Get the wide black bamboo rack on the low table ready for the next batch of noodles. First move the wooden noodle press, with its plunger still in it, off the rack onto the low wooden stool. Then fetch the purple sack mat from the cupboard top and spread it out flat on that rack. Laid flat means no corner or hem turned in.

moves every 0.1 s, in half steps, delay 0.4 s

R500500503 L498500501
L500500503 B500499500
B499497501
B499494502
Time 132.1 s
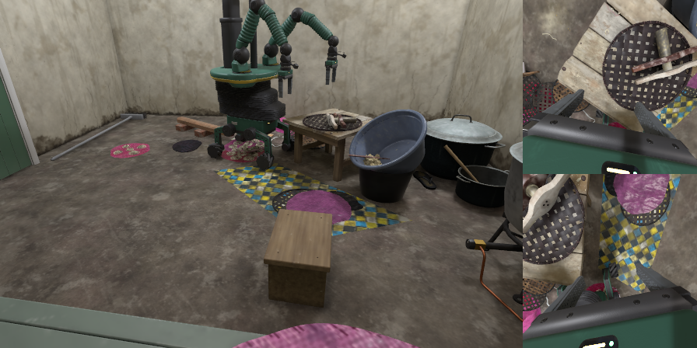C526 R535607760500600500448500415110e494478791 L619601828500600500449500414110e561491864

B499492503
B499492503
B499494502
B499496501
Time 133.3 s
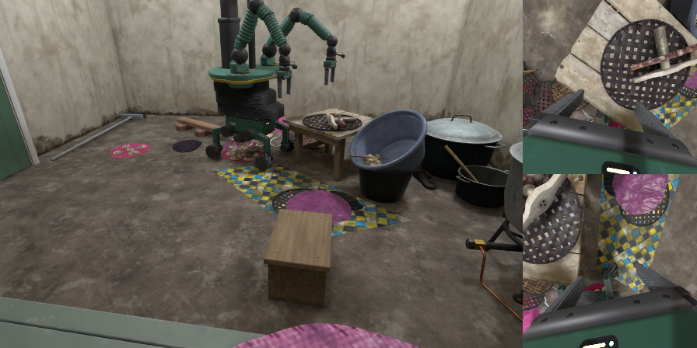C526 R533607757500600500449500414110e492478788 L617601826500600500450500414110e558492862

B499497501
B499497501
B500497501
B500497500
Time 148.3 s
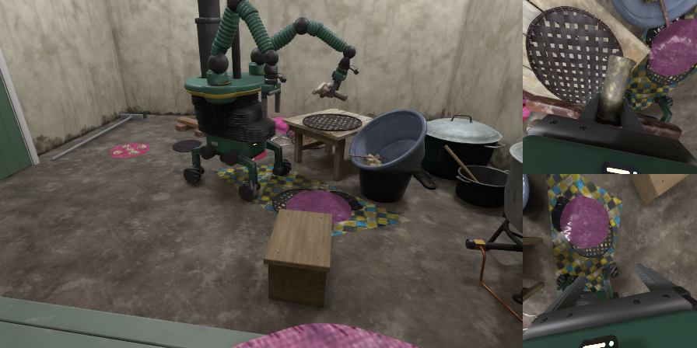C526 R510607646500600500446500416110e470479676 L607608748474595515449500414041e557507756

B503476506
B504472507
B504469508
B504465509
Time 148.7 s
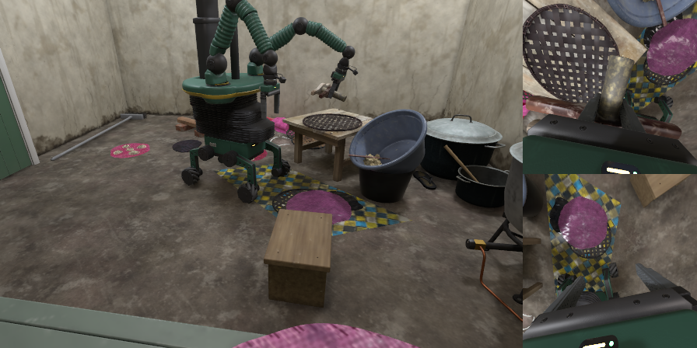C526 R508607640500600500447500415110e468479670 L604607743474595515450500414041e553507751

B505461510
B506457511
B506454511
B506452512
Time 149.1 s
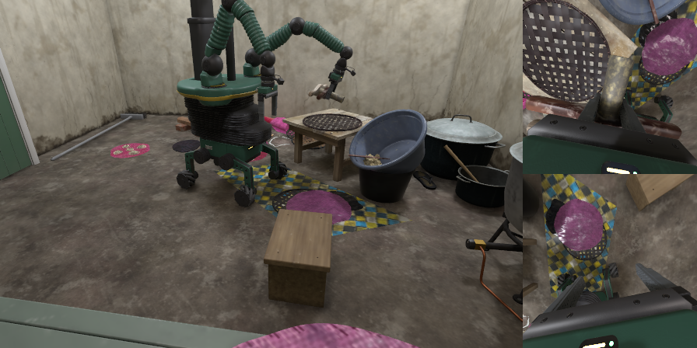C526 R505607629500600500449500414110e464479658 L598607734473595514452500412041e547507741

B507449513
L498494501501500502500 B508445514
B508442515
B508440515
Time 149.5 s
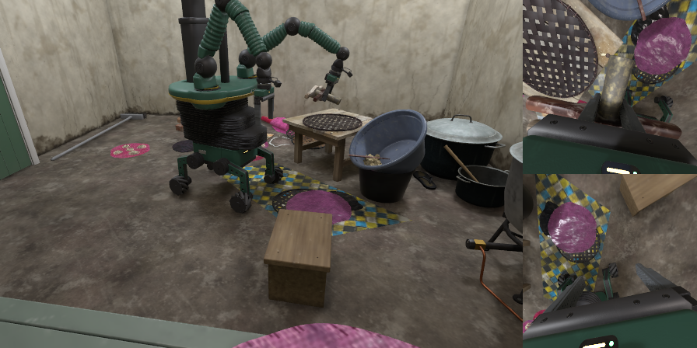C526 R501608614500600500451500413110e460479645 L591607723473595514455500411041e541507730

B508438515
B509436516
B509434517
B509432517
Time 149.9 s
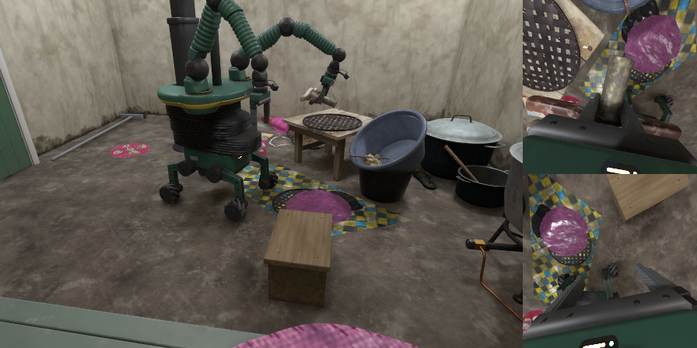C526 R496608591500600500456500410110e453479617 L580607704472595513459500409041e530507706

B509431518
B510429518
B510428518
B510427518
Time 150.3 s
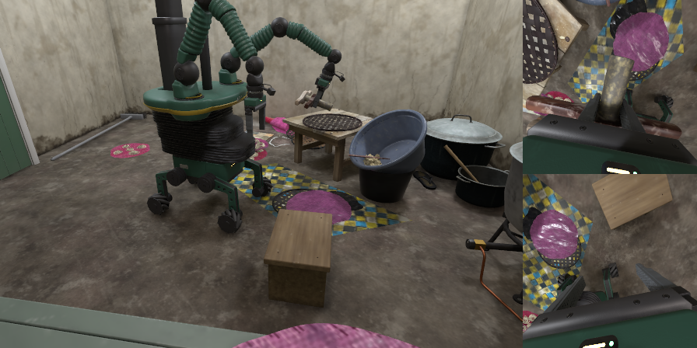C526 R492607567500600500460500408110e447479590 L570608684471595511464500407041e519507683

B510427518
B510426519
B510426519
B510426519
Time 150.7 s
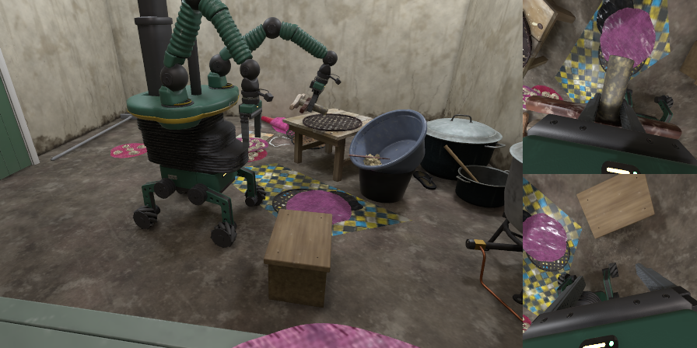C526 R488608540500600500466500406110e443479561 L560607661471595509469500405041e509507657

B510426518
B510427518
B510428518
B510428518
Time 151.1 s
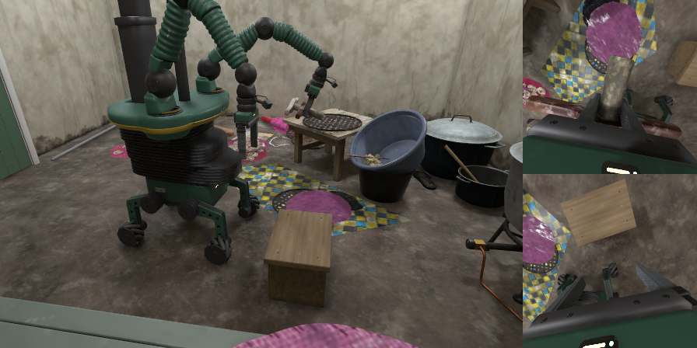C526 R486608512500600500471500404110e440479530 L551607637470595508475500403041e501507631

B510429518
B510431518
B509433517
B509434517
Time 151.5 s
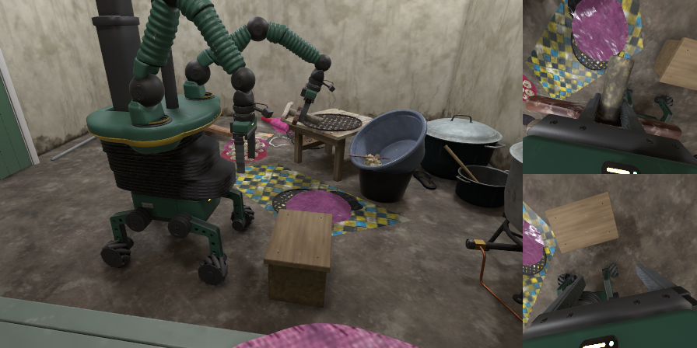C526 R486607484500600500476500403110e439479500 L543607613470595506480500402041e494507604

B509436516
B508439515
B508441515
B508443515
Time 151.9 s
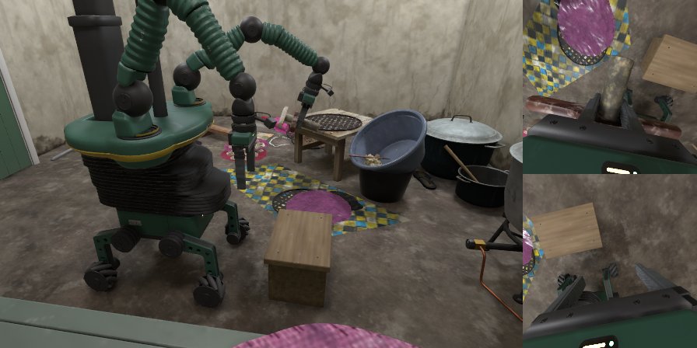C526 R488607459500600500482500402110e439479472 L538607590470595504485500401041e489507578

B507446514
B507449512
B506452512
B506455511
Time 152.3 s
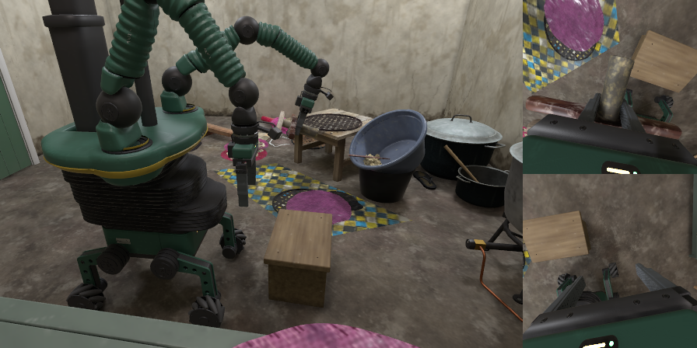C526 R490608436500600500486500401110e441479447 L534607570469595503490500401041e486507556

B505459510
B505462510
B505466509
B504470508
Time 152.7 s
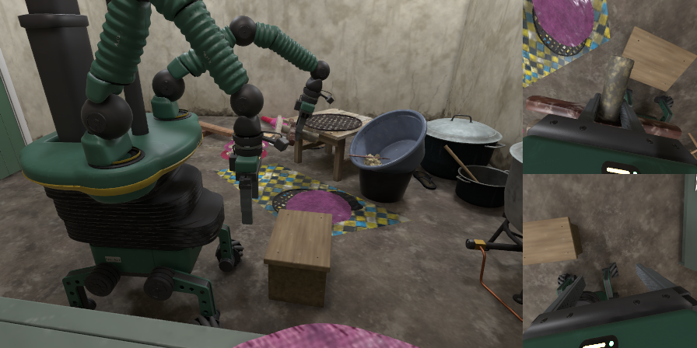C526 R492608418500600500490500401110e443479427 L531607553469595502494500400041e484507537

B503473507
B503477506
B502481504
B502485503
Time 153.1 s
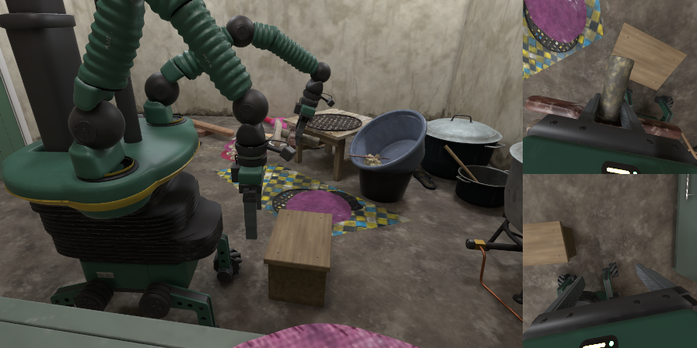C526 R495608405500600500493500400110e445479413 L530607541469595501496500400041e483507524

B501489503
B501493502
hold
hold
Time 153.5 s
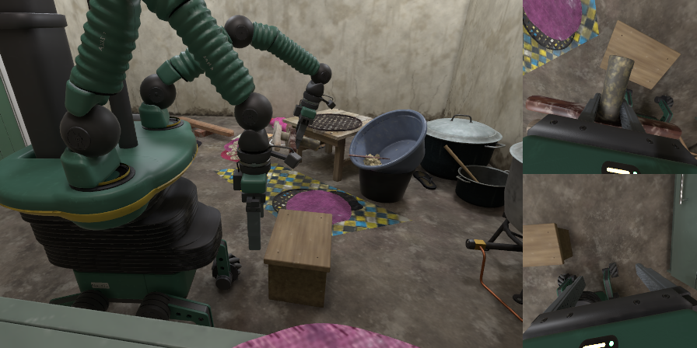C526 R496608397500600500494500400110e447479404 L529607534469595501498500400041e482507516

hold
hold
hold
L501508494500502500500
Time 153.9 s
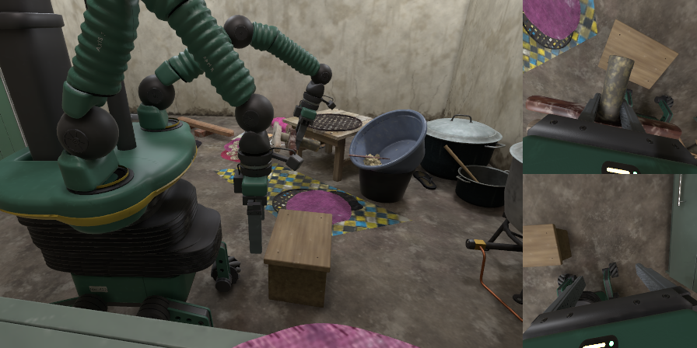C526 R496608396500600500495500400110e447479403 L529607532469595501498500400041e482507515

L501528489500504497500
L501558482499506496500
L503578475499508493500
L505592471499510493500
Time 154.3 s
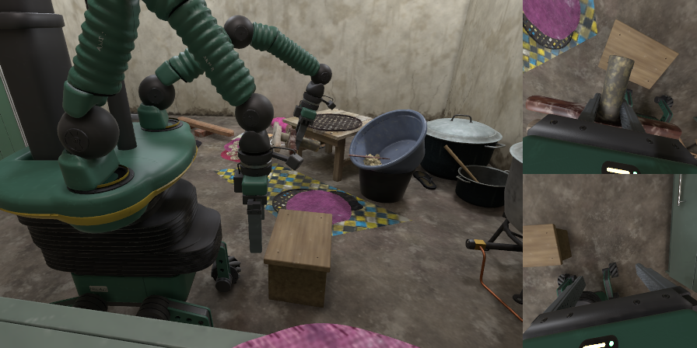C526 R496607396500600500494500400110e447479403 L530608532469595501498500400041e483508515

L505598468499512493500
L505600468499512493500
L505600468498510491500
L506600469498510491500
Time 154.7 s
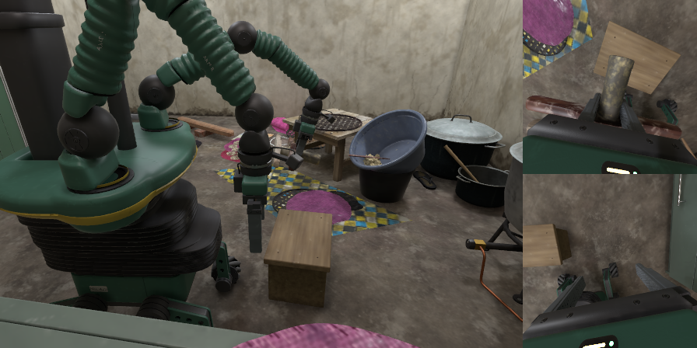C526 R496608396500600500494500400110e447479403 L530622529473596502493500400041e485511514

L505600468500510490500
L507596461500510490500
L508592455498508488500
L510586448498504488500
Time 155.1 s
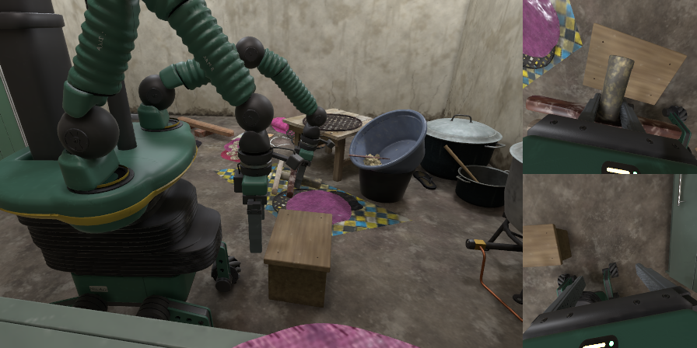C526 R496608396500600500495500400110e447479403 L532645522479598502485499401041e490522512

L510580446498502488500
L508566455498500491500
L505552471498500494500
L502532486499500496500
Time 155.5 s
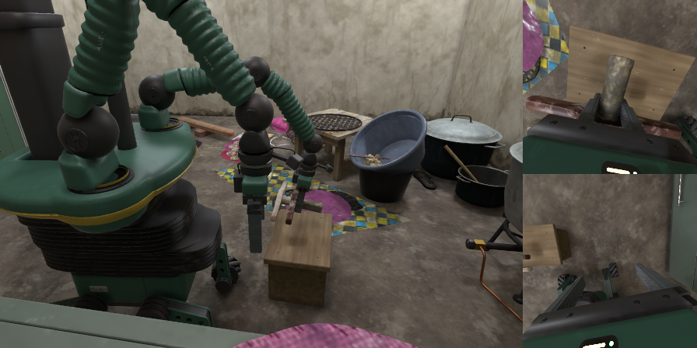C526 R496608396500600500495500400110e447479403 L534670512488599503478500402041e495539507

L499518496
hold
L500496500
hold
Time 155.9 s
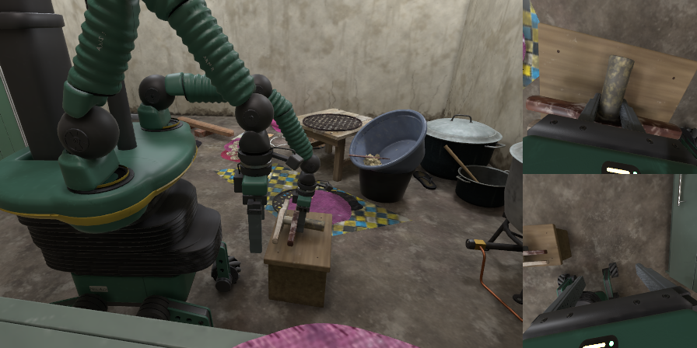C526 R496608396500600500495500400110e447479403 L535682506493600501478500402041e496548504

hold
hold
L498498501
L498502501
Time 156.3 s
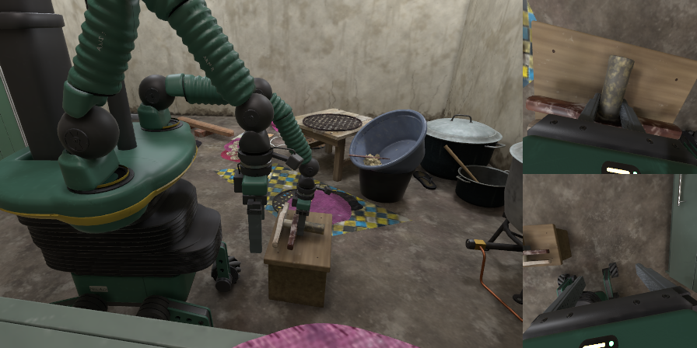C526 R496608396500600500494500400110e447479403 L535684505493600501478500402041e496551504

L498504501
L498504501
L500494500
hold
hold
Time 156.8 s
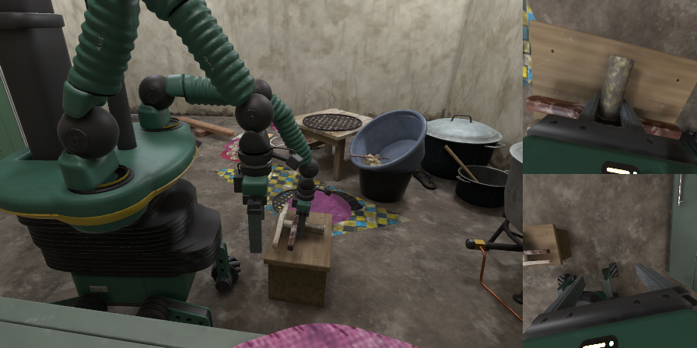C526 R496608396500600500495500400110e447479403 L535686505493600501478500402041e496552504

hold
hold
hold
hold
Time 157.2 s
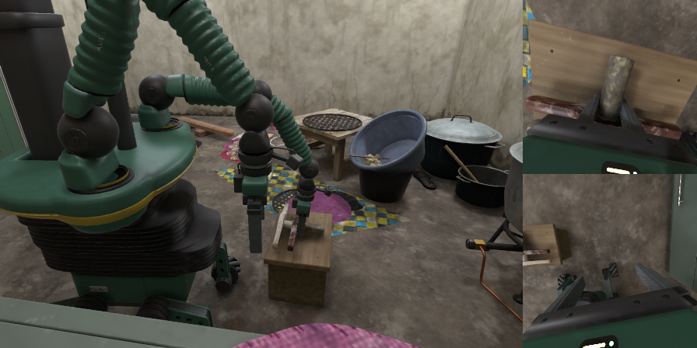C526 R496608396500600500495500400110e447479403 L535686505493600501478500402041e496553504

hold
L497492500500500500510
L497496500500500500509
L500498500500500500522
R499494496
R500490490497500500500 L500494500
R503478472493502501500 L502478499
R505462452488502502500 L506458498
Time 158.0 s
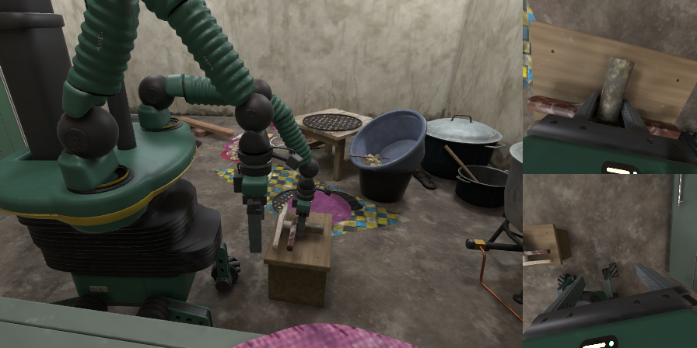C526 R496607396500600500494500400110e447479403 L535685505493600501478500402050e496552504

R508446433484502502500 L506434498
R509436418480502503500 L507412499500500500505
R511430412477504503500 L500398503
R512428409477504503500 L487396510501500502503
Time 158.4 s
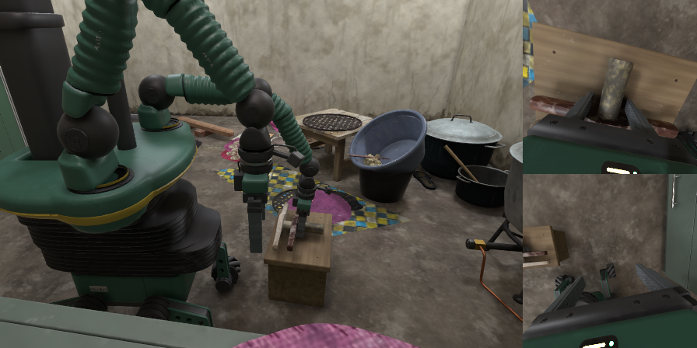C526 R497603390499600496494496400110e445478403 L536682505494600501478500402068e496549504

R512428409477504503500 L474396516
R510428407477502503500 L465396520498500501503
R512428409476502502500 L461396521498500501500
R512428409476504502500 L461396521
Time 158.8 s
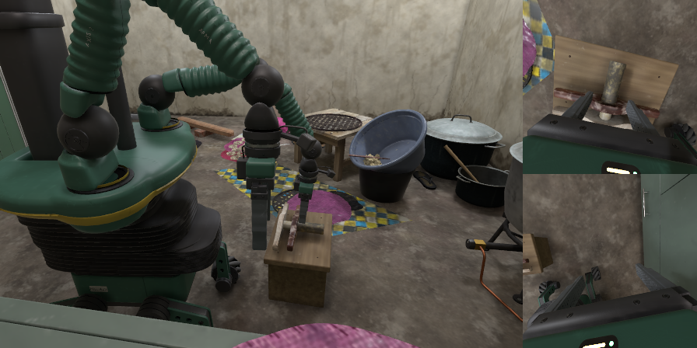C526 R500590372497598481492481402110e441476402 L536662506494600502478500402076e493531504

R510430410477504503500 L464400519
R510430410475504504500 L465408520
R513428410475504504500 L471426515
R513428410476504502500 L480448511
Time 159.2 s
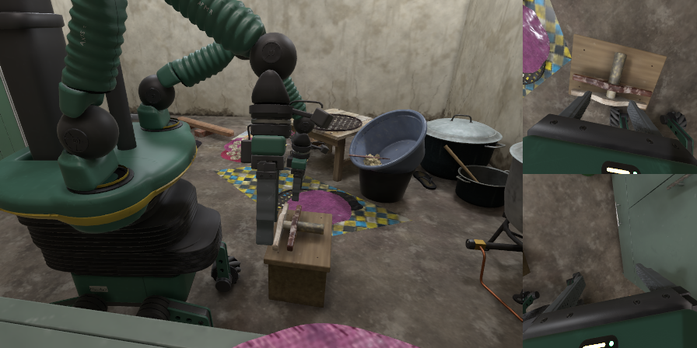C526 R502575353495594466490465407110e440476401 L528641510494600501478500402079e485510507

R511428412476502502500 L488470507
R510426410477502503500 L494486502
R510426410477502503500
R511428412477504503500
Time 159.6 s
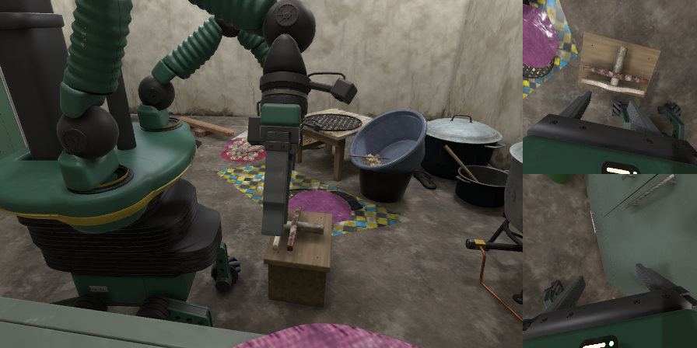C526 R505560334491587451488450414110e444477399 L523625513494600501478500402079e476497508

R511428412476504502500
R511426412476502502500
R510428413477502503500
R509432418478502502500
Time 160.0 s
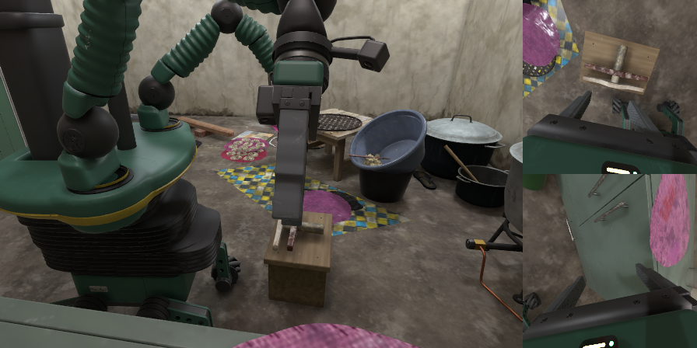C526 R508545315488578438488437423110e449480396 L522624513493600501478500402079e475497508

R509444434481502502500
R505458455486502501500
R501476476492500499500
R501488492
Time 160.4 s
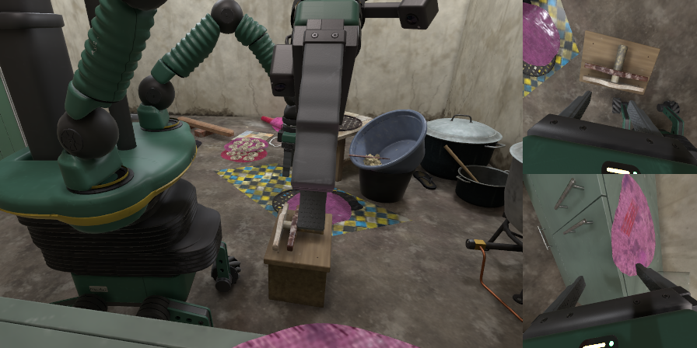C526 R510531297485567427488426434110e456485391 L522624513493600501478500402079e475497508

hold
hold
hold
hold
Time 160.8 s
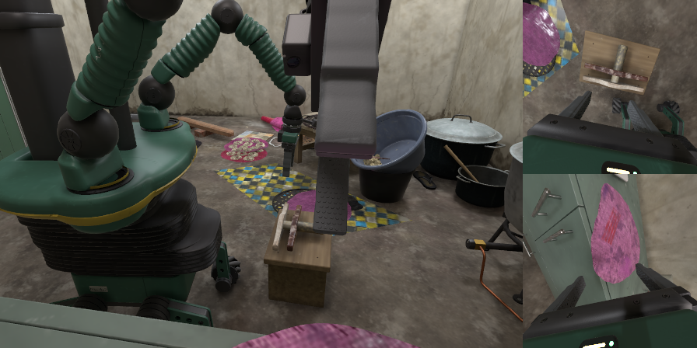C526 R511526290484562423488422439110e459488389 L522624513493600501478500402079e475497508

L498498501
R497494502 L500498503
hold
R496494501 L498498501
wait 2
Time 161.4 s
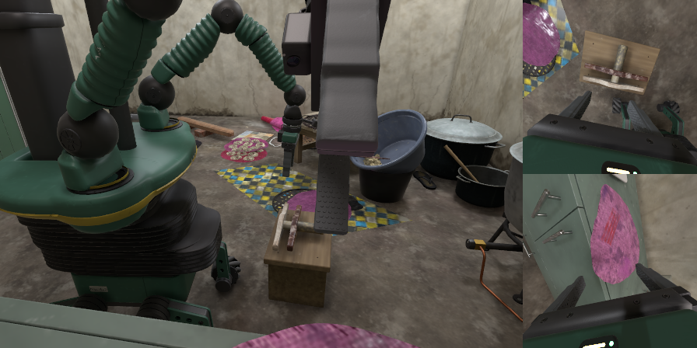C526 R511525290484562423488421439110e459488389 L522624514493600501478500402079e475497508

R498502501497500500477
R501510502494500502460
R503520500490500503460
R504532499487500503460
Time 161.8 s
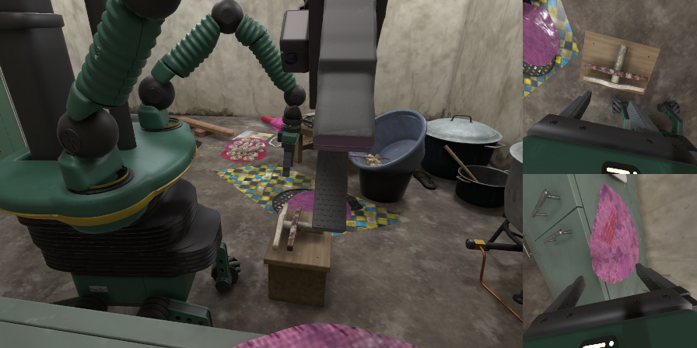C526 R511525290484562423488421439110e458487389 L522624514493600501478500402079e475497509

R504540499481498502471
R506544498480498503481
R505542493481500505500
R502536486485500504497
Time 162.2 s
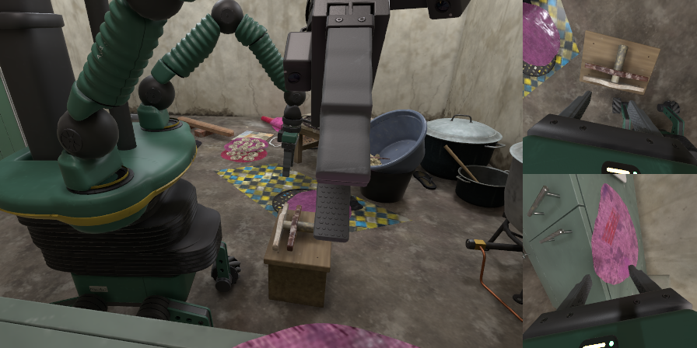C526 R512530290483556419489417445066e460488392 L522624514493600501478500402079e475497509

R497528480490500500500
R494520477494500499500
R494514477
R494508479
